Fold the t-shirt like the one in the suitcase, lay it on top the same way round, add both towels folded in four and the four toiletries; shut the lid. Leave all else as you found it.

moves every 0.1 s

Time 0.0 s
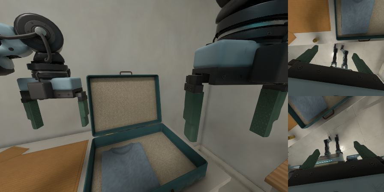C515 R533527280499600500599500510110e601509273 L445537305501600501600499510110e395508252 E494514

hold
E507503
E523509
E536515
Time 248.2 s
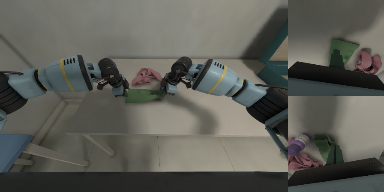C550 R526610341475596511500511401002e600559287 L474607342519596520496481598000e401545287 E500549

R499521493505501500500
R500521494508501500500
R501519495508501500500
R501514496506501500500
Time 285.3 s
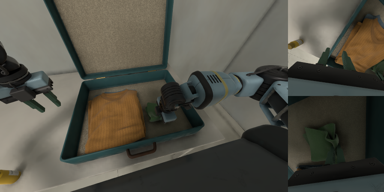C550 R523615307496599515525516404008e602550304 L413574297500600499585500553040e370529234 E486549

R503505485490500497500e498499501
R503504488493500498500
R502502493496500499500
hold
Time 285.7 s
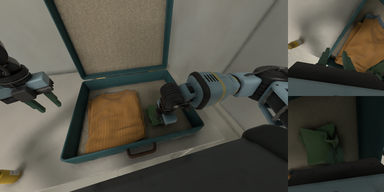C550 R524617303499600505525505403008e601550304 L413574297500600499585500553040e370530234 E486549

hold
hold
R500501499499500500532
hold
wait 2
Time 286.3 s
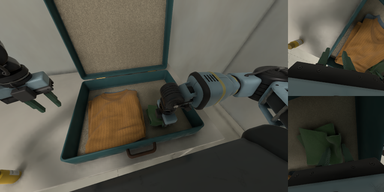C550 R524617302499600504525504403040e601551304 L413574297500600499585500553040e370529234 E486549

hold
hold
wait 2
R501490498
R501479495501499500500
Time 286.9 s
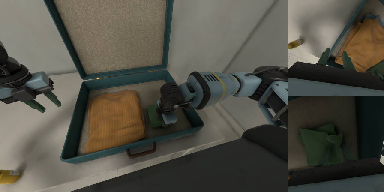C550 R524615302499600504525504403040e602550304 L413574297500600499585500553040e370529234 E486549

R503468494501496500500
R505460495499493500500
R508455499498488499500
R510454502498483499500e508474495
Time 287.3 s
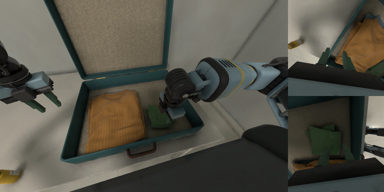C550 R527599301499600504535504407040e604542303 L413574297500600499585500553040e370530234 E486549

R511458502497481499500e509477494
R512464503497481499500e510482493
R511473503498481499500
R510480503499481499500
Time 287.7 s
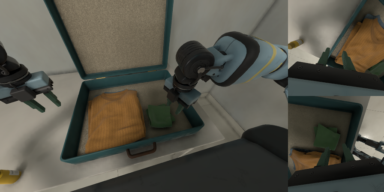C550 R531583302500600501560501420040e609534300 L413574297500600499585500553040e370529234 E486549

R510484503499481500500
R510484503499481500500
R510485502500481500500
R510486502500481500500
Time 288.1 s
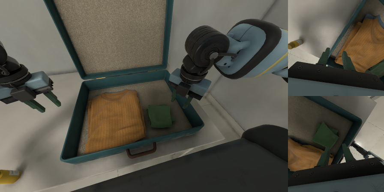C550 R535577303499600500578500438040e612532298 L413574297500600499585500553040e370529234 E486549

R510488502500481500500
R509488503500481500500
R510489503500481499500
R510490502500481499500e506495495
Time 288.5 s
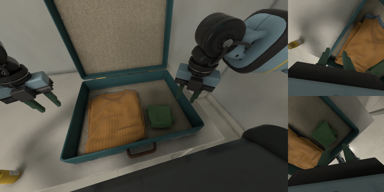C550 R540571304500600501594501466040e615532296 L413574297500600499585500553040e370529234 E486549

R509492502500481500500
R509492502500481500500
R509494502499481500500
R509495502499481500500
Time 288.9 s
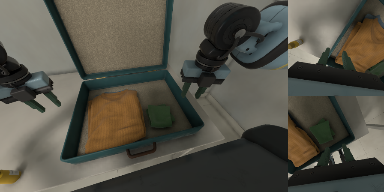C550 R544568305500600500600500494040e618531293 L413574297500600499585500553040e370529234 E486549

R509496502500481500500
R509497502500482500500
R507498501500485500500
R505499501500489500500
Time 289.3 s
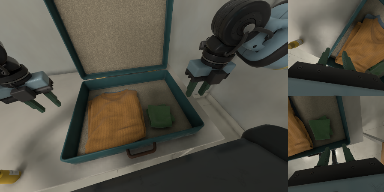C550 R547566306499600500598501520040e621532291 L413574297500600499585500553040e370529234 E486549

R502500501500494500500
hold
R500500500
hold
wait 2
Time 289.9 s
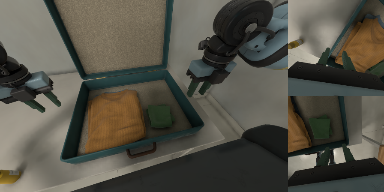C550 R548566306499600500597501525040e621532291 L413574297500600499585500553040e370529234 E486549

B500502500
B500503500
B500505500
B501506500
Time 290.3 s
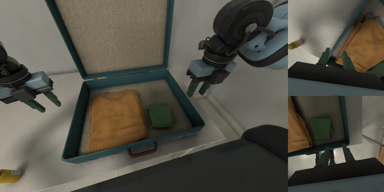C550 R548566306499600500597501525040e622532291 L413574297500600499585500553040e370529234 E486549

B501507500
B500508500
B500510500
B501511500
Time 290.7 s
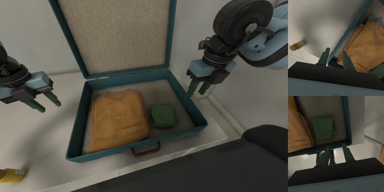C550 R548566306499600500597501525040e622532291 L413574297500600499585500553040e370529234 E486549

B501512500
B501513500
B501515500
B501516500
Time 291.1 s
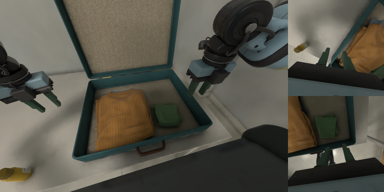C550 R548566306499600500597501525040e622532291 L413574297500600499585500553040e371529234 E486549

B501517500
B501518500
B501519500
B501521500
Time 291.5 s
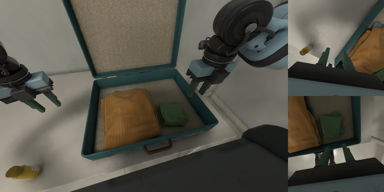C550 R548566306499600500597501525040e621532291 L413574297500600499585500553040e370529234 E486549

B501522500
B501523500
B501524500
B502525500
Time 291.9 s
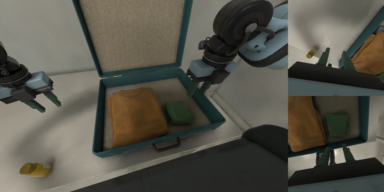C550 R548566306499600500597501525040e623532291 L413574297500600499585500553040e371529234 E486549

B502526500
B502527500
B501528500
B501529500
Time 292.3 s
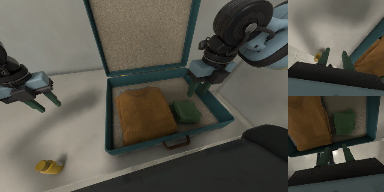C550 R548566306499600500597501525040e623532291 L413574297500600499585500553040e371529234 E486549

B502530500
B502530500
B502531500
B502533500
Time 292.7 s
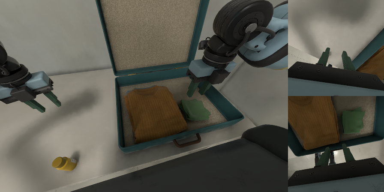C550 R548566306499600500597501525040e621532291 L413574297500600499585500553040e370529234 E486549

B502534500
B502534500
B502534500
B502535500
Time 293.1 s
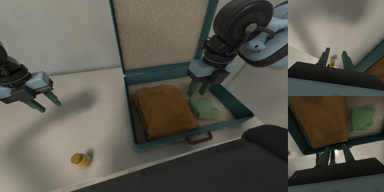C550 R548566306499600500597501525040e621532291 L413574297500600499585500553040e370529234 E486549

B502536500
B502537500
B502538500
B502539500
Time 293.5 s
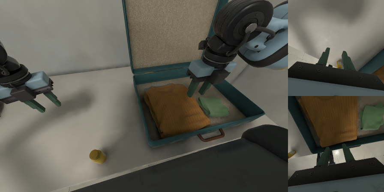C550 R548566306499600500597501525040e623532291 L413574297500600499585500553040e372529234 E486549

B502539500
B503539500
B503539500
B502540500
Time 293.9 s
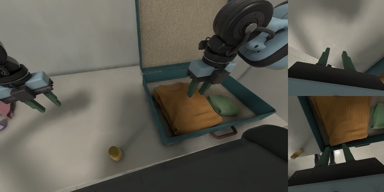C550 R548566306499600500597501525040e621532291 L413574297500600499585500553040e370529234 E486549

B502540500
B502541500
B503541500
B503541500
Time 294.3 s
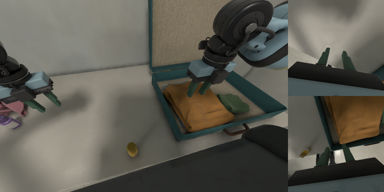C550 R548566306499600500597501525040e624532292 L413574297500600499585500553040e372529234 E486549

B502541500
B502542500
B502542500
B503542500
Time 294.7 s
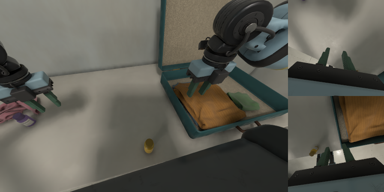C550 R548566306499600500597501525040e621533291 L413574297500600499585500553040e370529234 E486549

B503542500
B503542500
B502542500
B502542500
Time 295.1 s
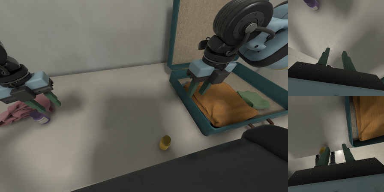C550 R548566306499600500597501525040e624532292 L413574297500600499585500553040e372529234 E486549

B502542500
B503541500
B503541500
B502541500
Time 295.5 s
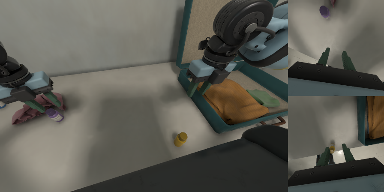C550 R548566306499600500597501525040e623532291 L413574297500600499585500553040e372529234 E486549

B502541500
B502541500
B502540500
B503540500
